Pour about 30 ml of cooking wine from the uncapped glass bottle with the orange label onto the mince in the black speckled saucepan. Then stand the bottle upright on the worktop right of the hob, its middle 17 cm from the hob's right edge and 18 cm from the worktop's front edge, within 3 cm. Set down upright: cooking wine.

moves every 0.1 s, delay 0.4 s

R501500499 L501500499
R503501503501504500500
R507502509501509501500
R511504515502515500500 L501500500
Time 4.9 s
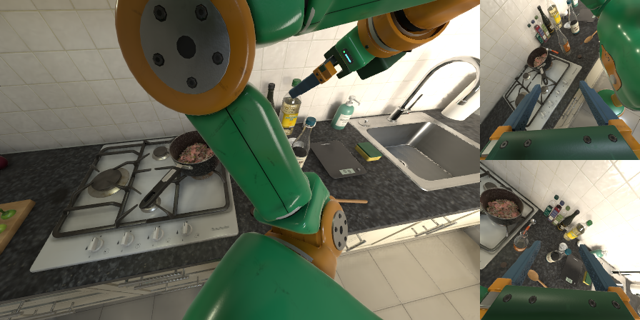C547 R537531336490565575576456548080e495507283 L450540248528567569575530441080e421541179

R515505520504520499500
R518505524506524496500
R521504526508527493500
R522503527511527490500
R521502526514526488500
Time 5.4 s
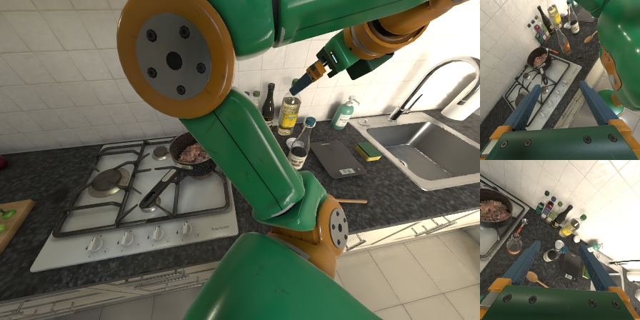C547 R539532340502564577583455535080e492510286 L450540248528567569575530441080e421541179

R520501525517523487500
R518500524520520486500
R515500522522516485500
R511501520524512485500
R508502518526507485500
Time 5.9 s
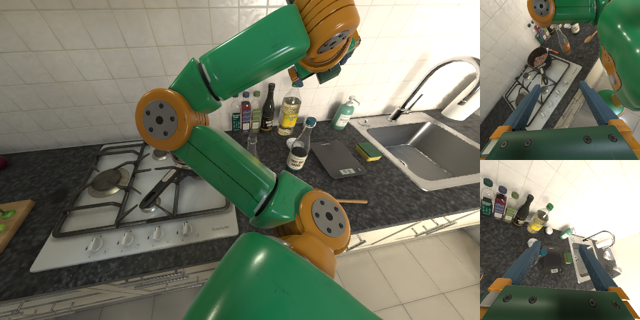C548 R549534354547545576580441486080e481530296 L450540248528567569575530441080e422541179

R506503515527502485500
R503504510527496485500
R501505506526491486500
R499506502524486487500e556567479
R497508498521482487500e570560472
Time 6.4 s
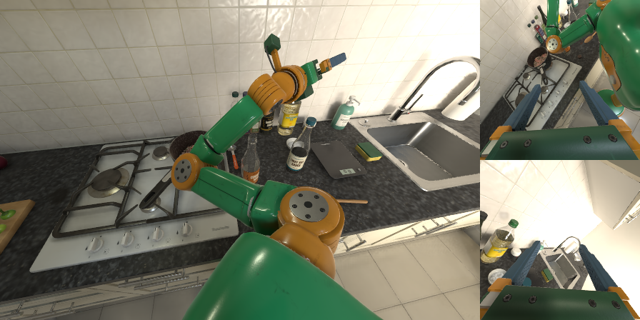C548 R555535366569498572556439444080e480564300 L450540247528567569575530441080e422541178

R494509495516478487500e578546464
R492510492512475488500e577529460
R490512489508473490500e575513458
R489514487504472491500
R487516486499471491500
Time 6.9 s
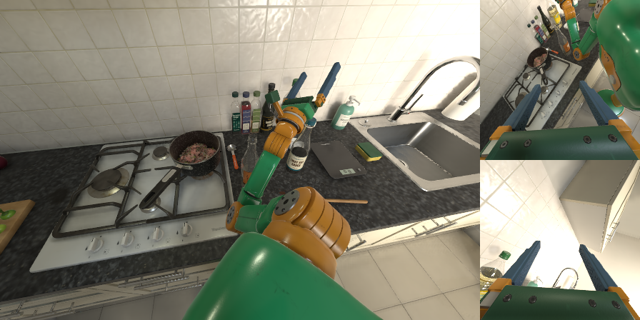C548 R555538367546451573558454433080e504599291 L450540248528567569575530441080e421541178

R486518484495471492500
R487521483491472493500e542477467
R488524483488473494500e531477473
R488528483485474495500e525476477
R489530482482476497500e521477481
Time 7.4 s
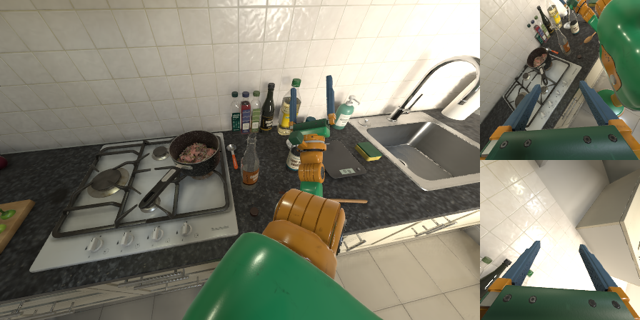C547 R548546360492441580578446468080e547601265 L450540248528567569575530441080e421541179

R491534481479478498500e516481484
R493537481477480498500e512484489
R494540481476482500500e508488493
R495544482474483501500e506492497
R494549483473484502500e503497501
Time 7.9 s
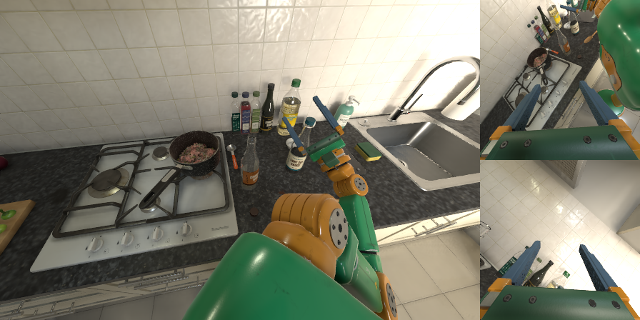C547 R542558352454462580578440516080e558592255 L450540248528567569575530441080e421541179

R493552484473486503500e500502505
R489554485473488504500e497507507
R484555487474489504500e499506508
R481550489478490503500
R480543491482491502500
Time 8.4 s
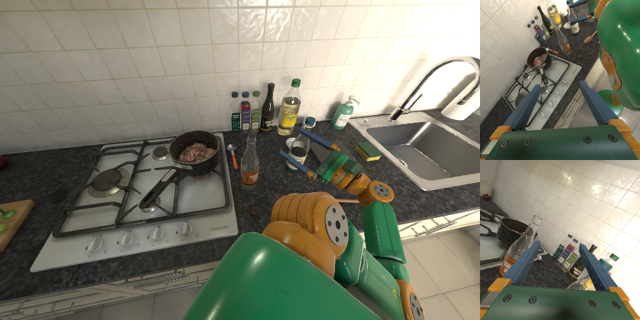C547 R539580342430495571566460563080e562587252 L450540248528567569575530441080e421541179

R482535492487493502500
R485526494491495501500
R489516496494496500500
hold
hold
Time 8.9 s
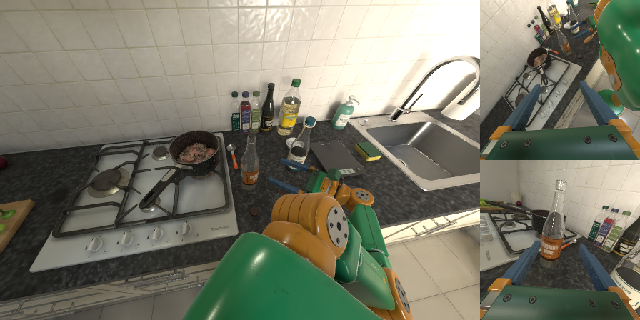C547 R531605336417514555554494584080e561589256 L450540248528567569575530441080e421541179

hold
hold
R492500505
R483500510
R476501514500501499500
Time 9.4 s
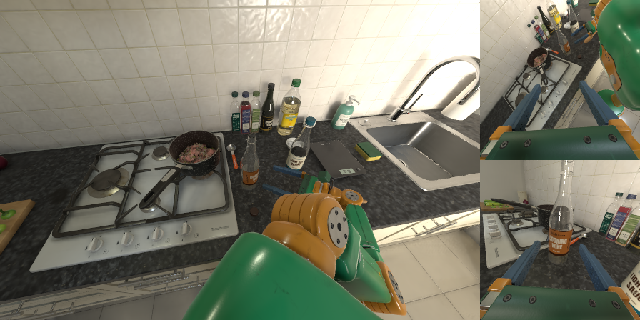C547 R527611335415517550551500586080e561590258 L450540248528567569575530441080e421541179

R472502517
R469503518
R469503518
R473503516
R478503513
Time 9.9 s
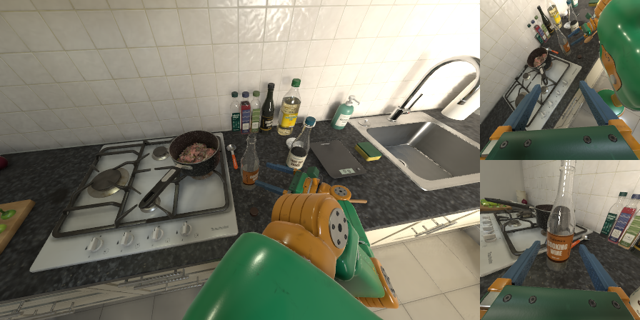C547 R520611340416518550551500586080e560592259 L450540248528567569575530441080e421541179

R484502510
R489501506
R495501503
hold
hold
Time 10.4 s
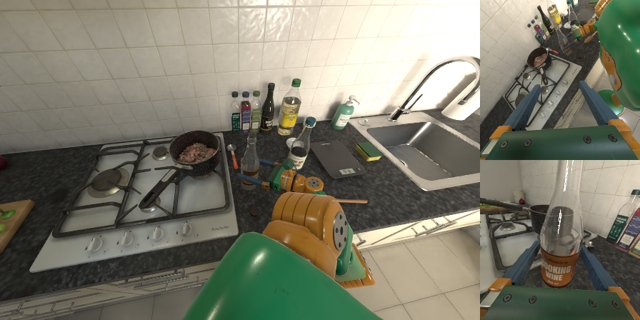C547 R506613348416518550551500586080e556596266 L450540248528567569575530441080e421541179

R500500499501500500460
R500500499501500500460
R500500499500500500460
R501500499500500500490
R501499499500500500490
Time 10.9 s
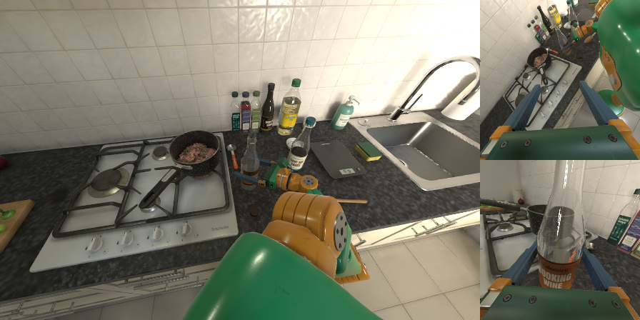C547 R503614350416518551552500586076e555597268 L450540248528567569575530441080e421541179

R501499499500500501490
hold
R500500499500500500500
R500500499
hold
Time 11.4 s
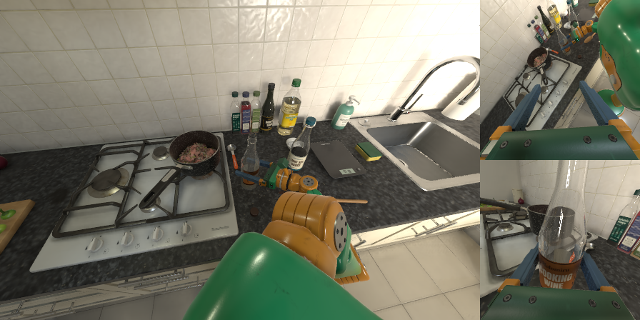C547 R504614349416518551552499586065e555597268 L450540248528567569575530441080e421541179

hold
hold
hold
hold
R501500498
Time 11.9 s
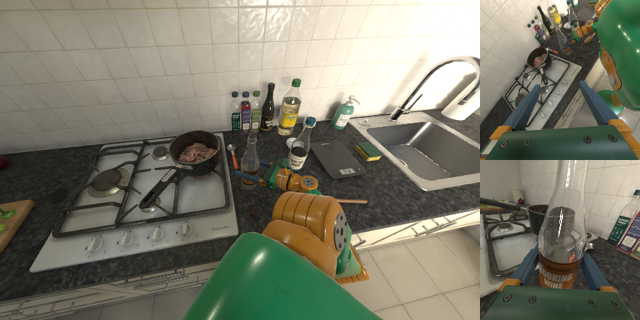C547 R503614349416518551552499586065e555597268 L450540248528567569575530441080e421541179

hold
hold
hold
R501490500
R500481502
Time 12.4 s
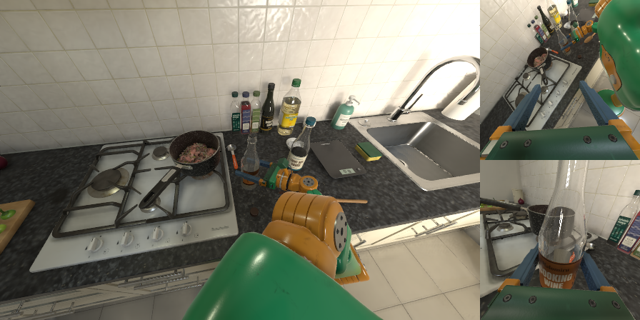C548 R504614349416518551551499586065e555597268 L450540248528567569575530441080e421541179

R500475507504502498500
R500475510510505495500
R499476512514507492500
R498480512515508491500
R498483514514508491500
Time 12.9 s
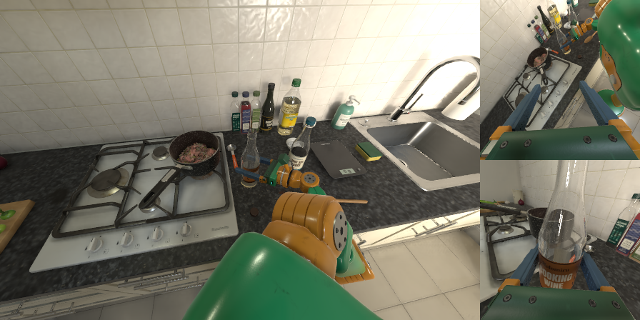C548 R503609350416519551552499586065e557596268 L450540248528567569575530441080e421541178

R498484516514507490500
R498485517514507489500
R498487518514508489500
R498488518514508488500
R497488519514508488500
